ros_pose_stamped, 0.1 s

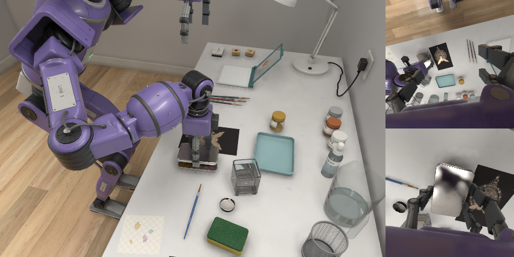R 560 -244 48, 3 -4 -100, -10 99 -4, 80. L 486 -43 350, 0 0 -100, 0 100 0, 128. Camera 713 -870 746, -19 71 -68, 97 26 -1
right_pose: {position: {x: 0.5596, y: -0.2444, z: 0.0476}, orientation: {x: -0.051, y: 0.998, z: -0.019, w: 0.012}}
right_gripper: {position: 0.0805}
left_pose: {position: {x: 0.4863, y: -0.0427, z: 0.3503}, orientation: {x: 0.000, y: -1.000, z: 0.000, w: 0.000}}
left_gripper: {position: 0.1280}

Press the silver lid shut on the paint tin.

right_pose: {position: {x: 0.5590, y: -0.2444, z: 0.0332}, orientation: {x: -0.052, y: 0.998, z: -0.023, w: 0.016}}
right_gripper: {position: 0.0659}
left_pose: {position: {x: 0.4864, y: -0.0428, z: 0.3501}, orientation: {x: 0.000, y: -1.000, z: 0.000, w: 0.000}}
